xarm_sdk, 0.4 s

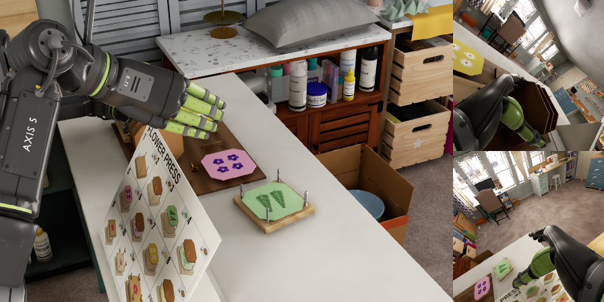R 411 -239 479, 38 68 -63, 82 -56 -11, 96, tips 15 -12 123, 21 106 124, 4 106 125, -13 107 122, -28 104 102. L 374 359 98, 20 -98 -7, -98 -20 1, 96, tips 15 26 115, 21 -114 119, 4 -112 122, -12 -114 118, -28 -106 101. Base. Camera 357 -999 870, 13 83 -54, 98 -17 -4
right.set_servo_cartesian([411.3, -239.2, 479.3, -170.4, -50.3, 48.5])
right.set_gripper_position(850)
right.move_thumb(14.9, -12.0, 123.1)
right.move_index(21.1, 105.6, 124.2)
right.move_middle(3.9, 106.3, 125.3)
right.move_ring(-12.5, 106.7, 121.6)
right.move_little(-28.1, 104.4, 102.2)
left.set_servo_cartesian([373.7, 358.9, 97.5, 168.8, -85.9, -67.4])
left.set_gripper_position(850)
left.move_thumb(15.3, 25.7, 115.3)
left.move_index(21.4, -113.7, 119.3)
left.move_middle(4.1, -112.2, 121.8)
left.move_ring(-12.3, -113.9, 117.5)
left.move_little(-27.7, -106.1, 101.0)
base.move(0.0, 0.0, 0.0)

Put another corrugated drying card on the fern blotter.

right.set_servo_cartesian([411.4, -239.4, 479.2, -170.3, -50.3, 48.4])
left.set_servo_cartesian([373.9, 359.3, 102.9, 168.6, -85.9, -67.2])
left.move_thumb(15.2, 23.2, 116.4)
left.move_index(20.4, -109.7, 121.3)
left.move_middle(4.0, -111.1, 122.2)
left.move_ring(-12.3, -114.0, 117.8)
left.move_little(-27.7, -104.3, 101.9)
base.move(-0.2, -0.1, 0.0)
